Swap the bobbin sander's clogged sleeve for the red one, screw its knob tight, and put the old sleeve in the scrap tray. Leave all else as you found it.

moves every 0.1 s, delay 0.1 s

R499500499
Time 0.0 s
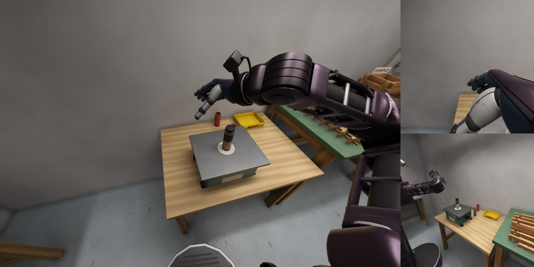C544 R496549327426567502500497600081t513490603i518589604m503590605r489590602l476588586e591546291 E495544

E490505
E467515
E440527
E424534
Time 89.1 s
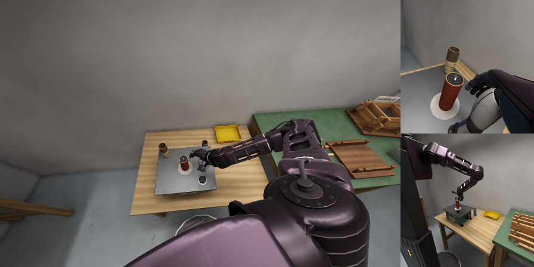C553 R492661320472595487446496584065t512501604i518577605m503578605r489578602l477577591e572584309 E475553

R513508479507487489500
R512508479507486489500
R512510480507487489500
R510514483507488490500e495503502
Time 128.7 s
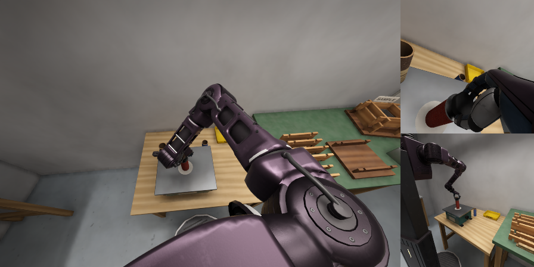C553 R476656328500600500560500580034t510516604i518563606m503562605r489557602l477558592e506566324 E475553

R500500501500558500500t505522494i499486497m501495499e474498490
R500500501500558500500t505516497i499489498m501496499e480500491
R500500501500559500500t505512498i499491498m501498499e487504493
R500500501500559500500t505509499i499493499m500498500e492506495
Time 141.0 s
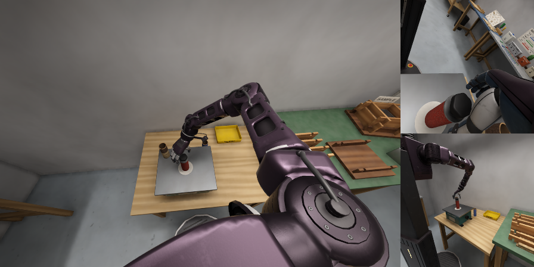C553 R475654328500600500417500444072t512497604i517581605m504582605r489580602l477580590e539562328 E475553

R499491498500535501500
R498495499500522501500
R498496499500517500500
R499495499500515500500
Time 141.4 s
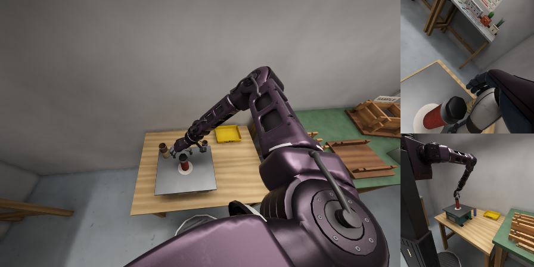C553 R475650328500600500401500488071t512498604i517581605m503581605r489581602l477579590e538554329 E475553

R500496499500515500500e498492501
R501496498500516500500e506499500
R500496499500518499500e507501500
R499492499500532500500e510504499
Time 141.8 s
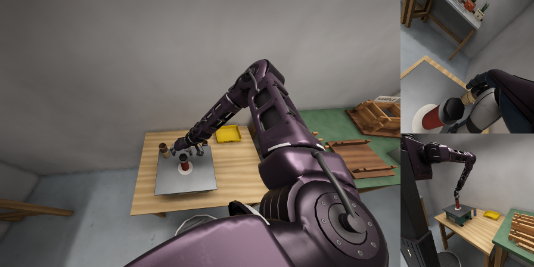C553 R475649328500600500400500510071t512498604i517581605m503581605r489581602l477579590e538552329 E475553

R498489499500545501500e519517497
R496492501498544503500e524529495
R495497504497534505500e522536493
R491501508497525508500
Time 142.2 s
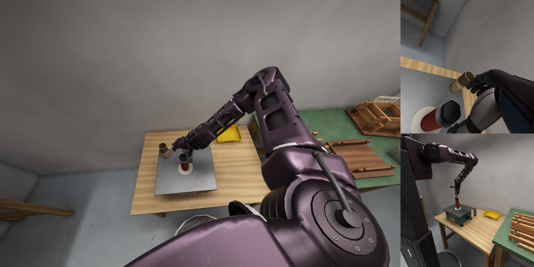C553 R474646329497600499419499559071t512498604i517581605m503581605r489581602l477579590e546561327 E475553

R489503509497520510500
R487503510497518510500
R488503509497518510500
R488503509498518510500
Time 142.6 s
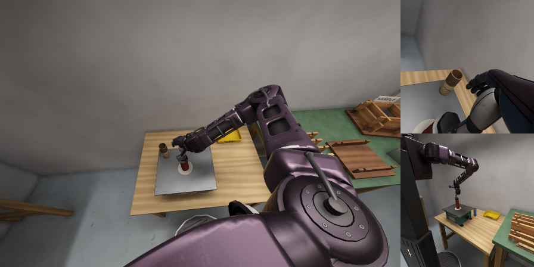C553 R470647333484599497439493579071t512498604i517581605m503581605r489581602l477579590e547570325 E475553

R489504509498517510500
R488503508497517511500e495517496
R488503508497518511500
R488503508497518510500
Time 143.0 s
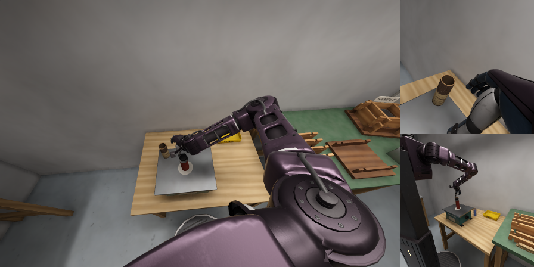C553 R465648336470595498461490592071t512498604i517581605m503581605r489581602l477579590e545577323 E475553

R489504508497518510500
R488504508497518510500
R488504508497518510500
R488503508497518510500e487515494
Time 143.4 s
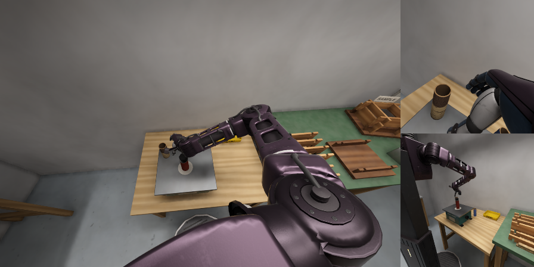C553 R460649340457590503487491599071t512498604i517581605m503581605r489581602l477579590e542584321 E475553

R488503508498518510500e486514494
R489505507498518510500e486515493
R491507505497518510500
R493510503497518510500
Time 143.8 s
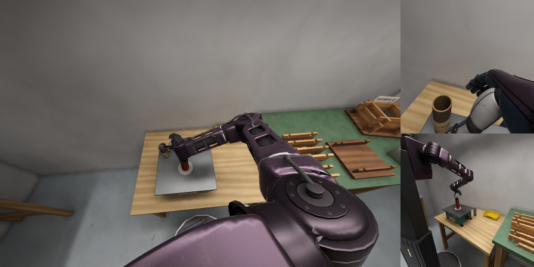C553 R455652344447584512513494599071t512498604i517581605m503581605r489581602l477579590e537591318 E475553

R496513501497517509500
R498510500498511506500
hold
hold
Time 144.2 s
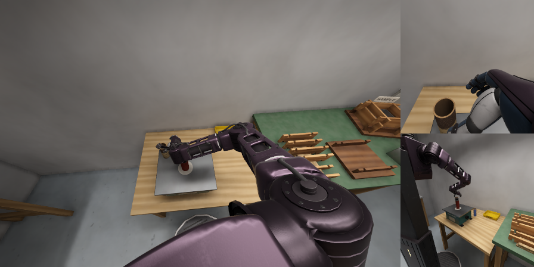C553 R454655345441579519531501595071t512498604i517581605m503581605r489581602l477579590e534596315 E475553

hold
R491510501t500505500i500497500m500499500r500496500l500499500
R483520503t501517501i500491501m500495500
R479525503t500506501i500496501m500498501
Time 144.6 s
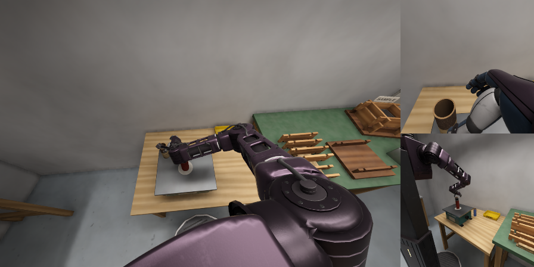C553 R452658346441578519531501595067t512501604i517579605m503581605r489579602l477577591e530598314 E475553

R481523504t501518499i500490500m500493500e478515487
R485520503t500493499i500502499m500499500
R489516503
R494509501
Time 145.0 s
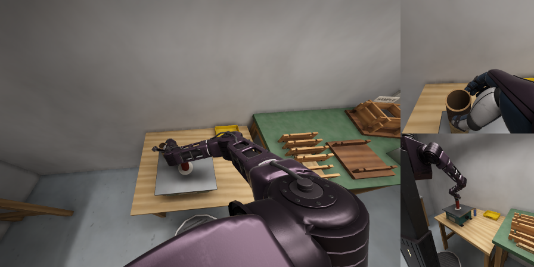C553 R445667348441579519531501595052t513510605i517573605m503576605r489577602l478575591e523603309 E475553

hold
R499499499
hold
hold
hold
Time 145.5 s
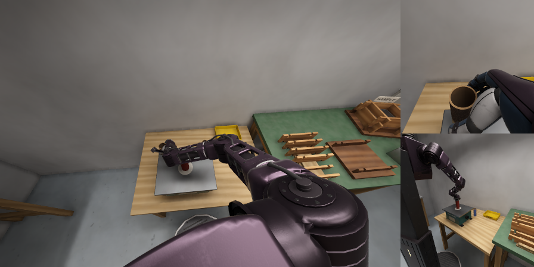C553 R444668348441579519531501595062t513502604i517576605m503577605r489577602l478575591e521603309 E475553

Rt500507500i500493500m500494500r500493500l499496500
Rt500513500i500487500m500488500r500487500l499488500
Rt500513500i500487500m500488500r500487500
Rt500501500i500499500m500498500r500494500l500497499
Rt500505500i500498500m500500499r500497500l500500499
